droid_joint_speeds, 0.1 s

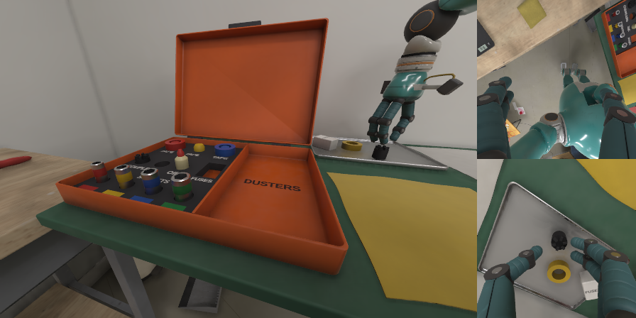R joints 49 131 -78 105 121 -57 -85, 208 -625 965, 0 -1 -100, 40 92 -1, 42, tips 0 -30 145, 12 29 147, -12 29 147. L joints -5 147 56 84 -32 113 -48, 290 234 1353, 0 0 -100, 0 -100 0, 126, tips 0 75 145, 12 -74 147, -12 -74 147. Torso joints 481. Base. Head -43 23. Camera 176 -63 1072, 67 -63 -39, -68 -73 0

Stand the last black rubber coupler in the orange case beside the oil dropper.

[-0.03, -0.07, -0.06, 0.01, -0.04, 0.12, 0.02, 0.67, 0.000, 0.000, 0.000, 0.000, 0.000, 0.000, 0.000, 0.000, 0.000, 0.00, 0.00, 0.00, 0.00, 0.00, 0.00, 0.00, 0.00, 0.000, 0.000, 0.000, 0.000, 0.000, 0.000, 0.000, 0.000, 0.000, 0.000, 0.000, 0.000, 0.00, 0.00, 0.00]
